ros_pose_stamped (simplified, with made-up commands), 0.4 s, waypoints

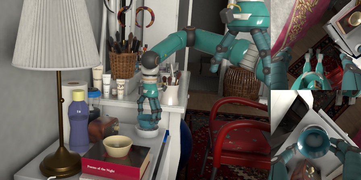R 396 -468 733, 0 0 -100, 0 100 0, 80, tips 0 -55 145, 12 43 146, -12 41 147. L 474 -13 1002, 0 0 -100, 0 -100 0, 126, tips 0 75 145, 12 -74 147, -12 -74 147. Camera 972 343 1094, -52 -82 -24, -85 53 3
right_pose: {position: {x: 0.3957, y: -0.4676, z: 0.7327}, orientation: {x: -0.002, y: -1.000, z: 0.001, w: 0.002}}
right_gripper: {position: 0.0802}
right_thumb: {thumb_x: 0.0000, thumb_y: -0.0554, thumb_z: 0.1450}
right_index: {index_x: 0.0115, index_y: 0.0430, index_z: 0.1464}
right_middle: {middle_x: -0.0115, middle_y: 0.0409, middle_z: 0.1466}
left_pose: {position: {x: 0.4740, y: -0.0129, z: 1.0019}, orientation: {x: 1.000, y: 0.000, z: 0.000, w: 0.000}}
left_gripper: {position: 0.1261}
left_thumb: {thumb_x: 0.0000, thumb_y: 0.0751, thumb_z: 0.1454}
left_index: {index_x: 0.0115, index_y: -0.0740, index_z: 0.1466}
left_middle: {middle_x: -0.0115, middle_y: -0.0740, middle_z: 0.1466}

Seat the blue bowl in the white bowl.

right_pose: {position: {x: 0.3967, y: -0.4659, z: 0.7307}, orientation: {x: 0.000, y: -1.000, z: 0.000, w: 0.000}}
right_gripper: {position: 0.0653}
right_thumb: {thumb_x: 0.0000, thumb_y: -0.0434, thumb_z: 0.1453}
right_index: {index_x: 0.0115, index_y: 0.0326, index_z: 0.1456}
right_middle: {middle_x: -0.0115, middle_y: 0.0312, middle_z: 0.1458}
left_pose: {position: {x: 0.4740, y: -0.0128, z: 1.0019}, orientation: {x: 1.000, y: 0.000, z: 0.000, w: 0.000}}
